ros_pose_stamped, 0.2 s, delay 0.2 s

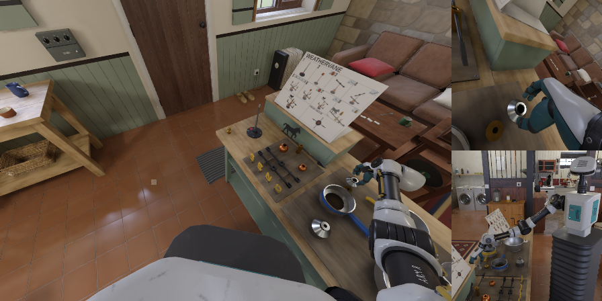R 532 -569 53, 0 0 -100, 98 -18 0, 44, tips 14 17 125, 24 76 125, 7 77 125, -10 40 66, -21 39 59. Base. Camera 72 7 733, 61 11 -79, 17 -99 -1
pose: {position: {x: 0.5317, y: -0.5691, z: 0.0533}, orientation: {x: 0.769, y: 0.639, z: 0.000, w: 0.000}}
gripper: {position: 0.0441}
thumb: {thumb_x: 0.0145, thumb_y: 0.0172, thumb_z: 0.1247}
index: {index_x: 0.0237, index_y: 0.0762, index_z: 0.1253}
middle: {middle_x: 0.0067, middle_y: 0.0765, middle_z: 0.1252}
ring: {ring_x: -0.0099, ring_y: 0.0403, ring_z: 0.0655}
little: {little_x: -0.0215, little_y: 0.0393, little_z: 0.0593}
base: {forward: 0.0000, left: 0.0000, turn_left: 0.000}

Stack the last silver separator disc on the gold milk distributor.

pose: {position: {x: 0.5321, y: -0.5688, z: 0.0373}, orientation: {x: 0.769, y: 0.639, z: 0.000, w: 0.001}}
thumb: {thumb_x: 0.0145, thumb_y: 0.0173, thumb_z: 0.1247}
index: {index_x: 0.0236, index_y: 0.0762, index_z: 0.1253}
ring: {ring_x: -0.0100, ring_y: 0.0401, ring_z: 0.0661}
little: {little_x: -0.0209, little_y: 0.0392, little_z: 0.0587}
